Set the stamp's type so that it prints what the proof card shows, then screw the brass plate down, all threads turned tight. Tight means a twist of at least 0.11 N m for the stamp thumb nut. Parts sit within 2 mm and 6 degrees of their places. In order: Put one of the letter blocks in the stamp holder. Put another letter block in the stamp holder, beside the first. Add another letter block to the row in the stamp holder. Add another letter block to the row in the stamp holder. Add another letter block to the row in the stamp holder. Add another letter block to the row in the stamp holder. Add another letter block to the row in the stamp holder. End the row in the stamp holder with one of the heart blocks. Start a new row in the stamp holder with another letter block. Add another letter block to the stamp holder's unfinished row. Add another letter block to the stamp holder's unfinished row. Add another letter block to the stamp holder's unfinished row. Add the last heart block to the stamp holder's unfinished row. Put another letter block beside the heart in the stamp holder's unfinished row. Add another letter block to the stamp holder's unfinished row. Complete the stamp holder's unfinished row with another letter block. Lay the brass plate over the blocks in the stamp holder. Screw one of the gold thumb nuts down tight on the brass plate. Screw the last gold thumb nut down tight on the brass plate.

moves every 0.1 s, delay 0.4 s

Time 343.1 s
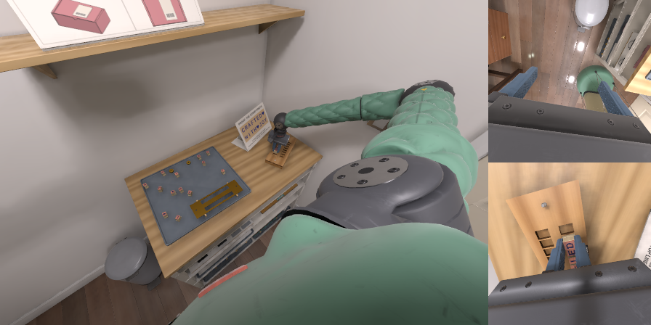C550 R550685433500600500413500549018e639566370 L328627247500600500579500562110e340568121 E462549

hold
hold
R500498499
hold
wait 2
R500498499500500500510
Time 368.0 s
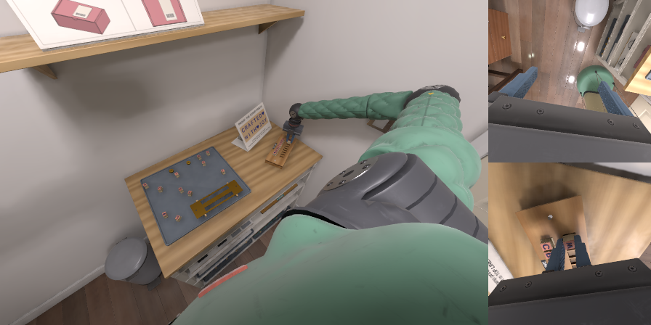C550 R574684454500600499587499451018e642568366 L328627246500600500579500562110e340568120 E462549

R500501499 L500499497
hold
hold
R500499498500500500510
R500499498500500500509
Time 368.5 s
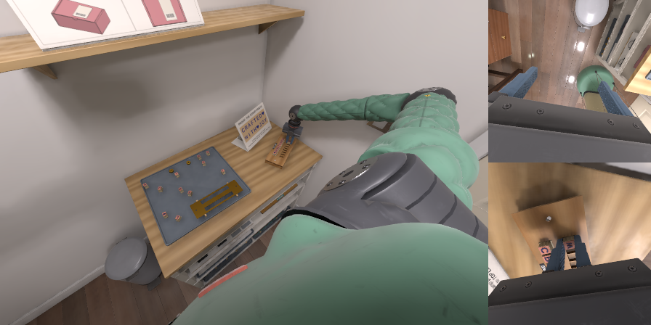C550 R574687454500600500587500451018e641570367 L328627247500600500579500562110e340568121 E462549

hold
hold
hold
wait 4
R500495499
R500492499
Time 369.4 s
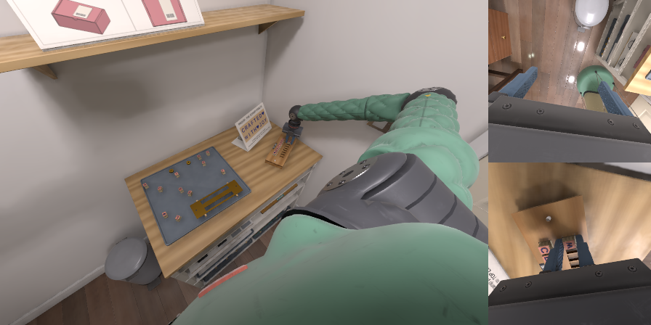C550 R574687454500600500587500451027e641570367 L328627247500600500579500562110e340568121 E462549

R499486499
R497481498501500500506
R491481495
R481484491
R467490487500501500500
R454495483500502500500e488518509
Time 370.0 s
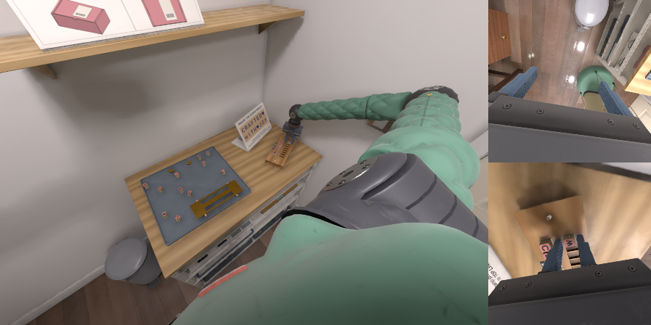C550 R574684454500600500587500451027e642568366 L328627247500600500579500562110e340568121 E462549

R447499480500502500500
R443498479500502500500
R441498476499503500500
R439498476500504501500
R440499476500504501500
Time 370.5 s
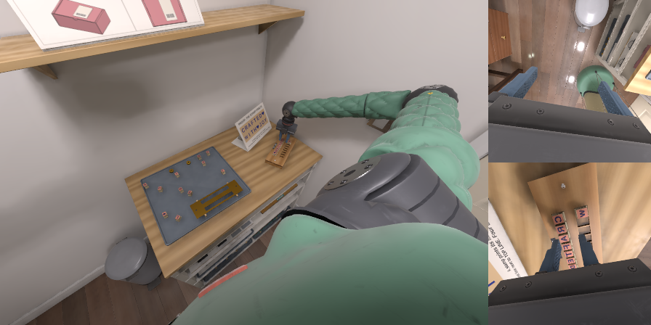C550 R560678449500600500587500450033e640569368 L328627247500600500579500562110e340568121 E462549

R440498476500504500500
R439498477500504500500e464534515
R439499477500504500500
R441499477500504500500
R442499477500504500500
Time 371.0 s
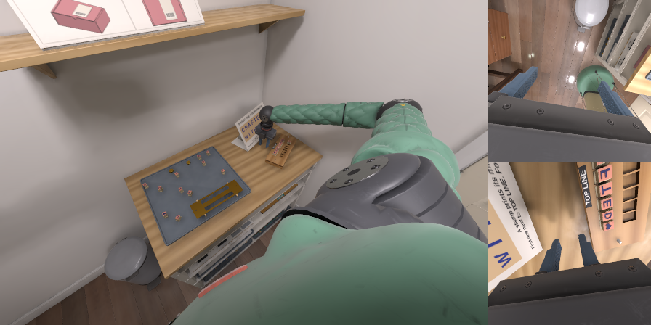C550 R528678437500600500583500445033e630584373 L328627247500600500579500562110e340568121 E462549

R440499477500504500500
R440499477500504500500e451530512
R442499477500504500500
R441498477500503501500
R440499477500504501500
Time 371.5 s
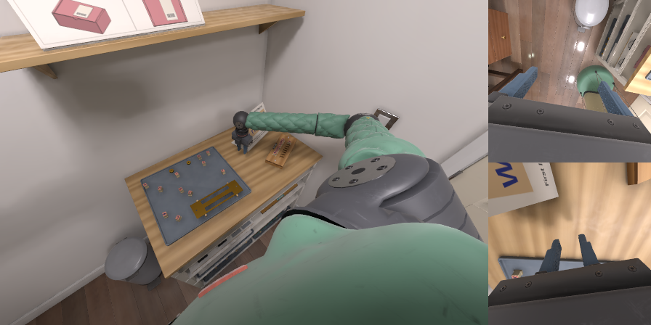C550 R495678425500600500579500439033e611601380 L329627247500600500579500562110e340568121 E462549

R442499478501504500500
R441499477501504500500e441521504
R442499478500504501500e441517503
R441498477500503501500e439516500
R442498477500502500500e438515497
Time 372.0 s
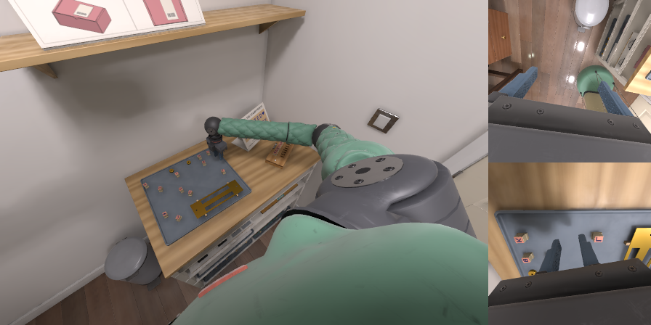C550 R462678413500600500574500433033e585616385 L329627247500600500579500562110e341568121 E462549

R444499479500502500500e440512495
R447500480500502501500e442510494
R457501483
R468503487501501500500
R483506493
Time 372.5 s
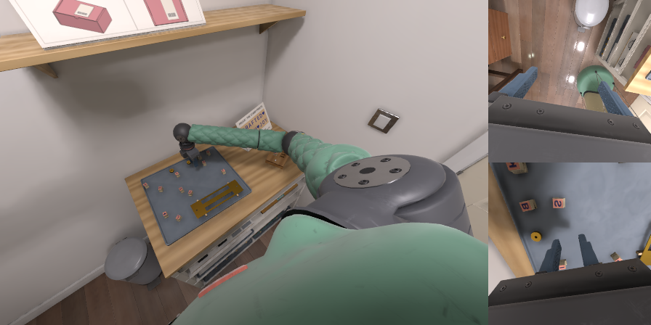C550 R430678401501600500570499428033e555626386 L329627247500600500579500562110e341568121 E462549

R493507496500500501500
R499505499
R501502500
hold
hold
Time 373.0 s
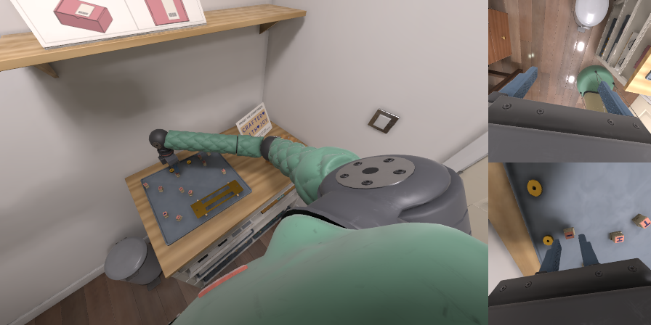C550 R409680394501600500568500427033e535630383 L330627247500600500579500562110e342567121 E462549

hold
hold
hold
R503499501
hold
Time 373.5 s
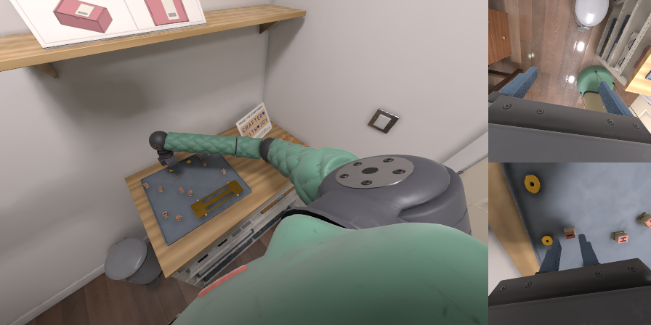C550 R408682393500600500568500427033e534630382 L329627247500600500579500562110e342567121 E462549

hold
hold
R501503500
R502508500
R502513499
R501516499500500500495
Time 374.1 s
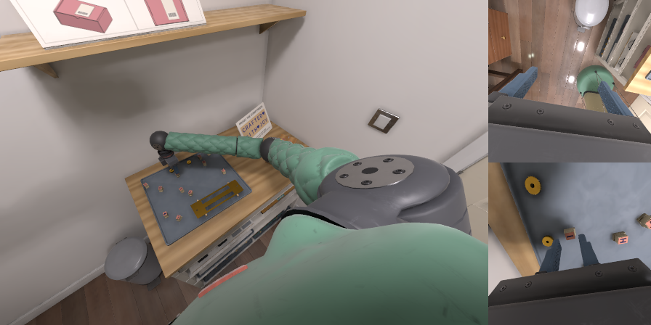C550 R408682394500600500568500427033e535630382 L330627247500600500579500562110e342567121 E462549

R501515500
R502509501e494501499
R502504500e495499500
hold
hold
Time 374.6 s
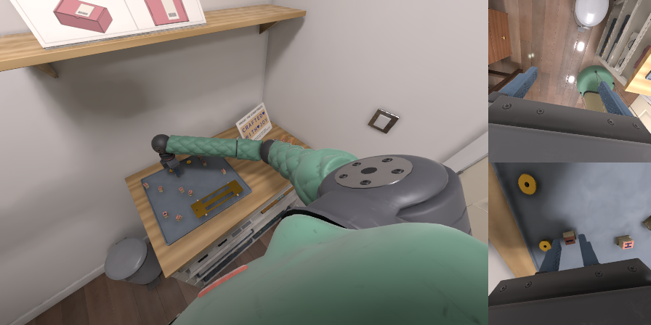C550 R408688393500600500568500427033e535633380 L330627247500600500579500562110e342567121 E462549

R501498500500500500481
hold
hold
hold
hold
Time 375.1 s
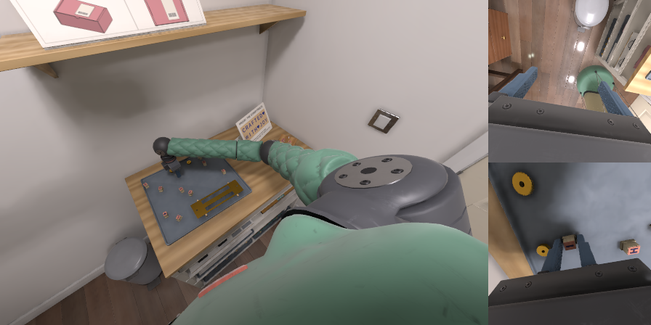C550 R409691394500600500568500427028e535633380 L330627247500600500579500562110e342567121 E462549

hold
R501495500
R501489500
R502478500
R504469500
R511469503
R521475506e513490508
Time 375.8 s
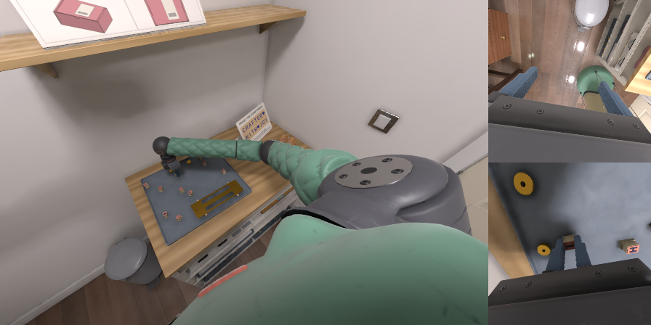C550 R408690394501600500568500427018e534633380 L330627247500600500579500562110e342567121 E462549

R535485511500499500500e527491508
R545494515e537493506
R554499518499498500500e545492505
R558498520499497500500e549489504
R561498521500497500500e551487502
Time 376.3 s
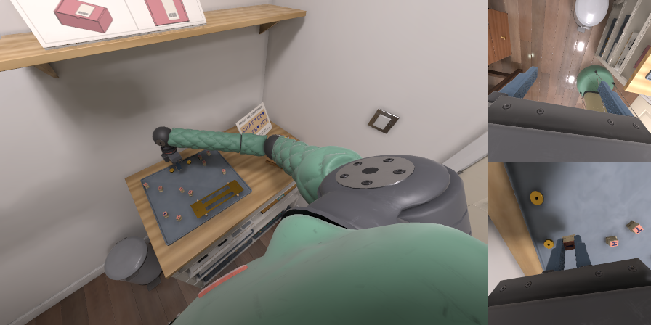C550 R415676396500600500568500427018e540628384 L330627247500600500579500562110e342568121 E462549

R560499520500497500500e550486500
R561499521500497500500e550483499
R561499521500496500500e549481498
R560499520500496500500e547480496
R562500521500496500500e547478494
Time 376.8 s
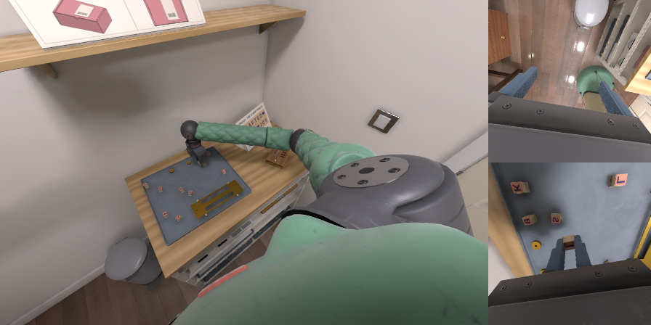C550 R444676406500600500571500430018e566623386 L329627247500600500579500562110e341568120 E462549

R559499520499496500500e543477493
R561499521499496499500e542476492
R560499520500496500500e540475491
R560499520500496500500e538472491
R561499521500496500500
